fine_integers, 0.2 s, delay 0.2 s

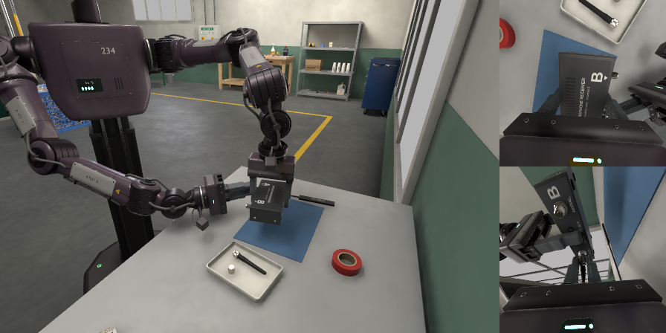R 526 302 81, 26 96 8, -13 12 -98, 14. L 601 319 83, 0 0 -100, -67 -74 0, 75. Camera 1069 -7 457, -78 44 -44, 49 87 1
52555,30245,8097,-14566,3082,-813,1392,60097,31914,8263,29303,-11278,-52,7477

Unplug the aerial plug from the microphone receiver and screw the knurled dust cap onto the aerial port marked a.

52543,30298,8271,-17032,255,-3744,0,60063,31923,8370,29301,-11268,-63,6480
